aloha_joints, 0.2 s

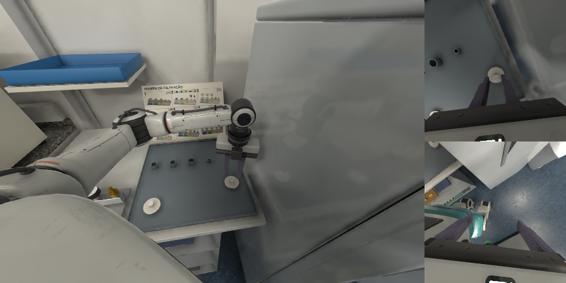R joints -9 113 71 140 153 -103 75, 161 -243 1179, 0 0 -100, 0 -100 0, 128. L joints 73 34 -72 98 77 -100 82, 469 153 929, -1 1 -100, 37 -93 -1, 33. Torso joints 392. Base. Head 31 40. Camera 143 44 1371, 65 40 -64, 52 -85 0
[1.267, 0.597, -1.260, 1.707, 1.343, -1.747, 1.430, 0.26, -0.152, 1.971, 1.234, 2.443, 2.667, -1.798, 1.313, 1.00, 0.392, 0.000, 0.000, 0.000, 0.549, 0.699]

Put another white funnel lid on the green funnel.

[1.251, 0.600, -1.265, 1.706, 1.324, -1.724, 1.424, 0.26, -0.152, 1.970, 1.233, 2.443, 2.666, -1.799, 1.312, 1.00, 0.392, 0.000, 0.000, 0.000, 0.549, 0.699]
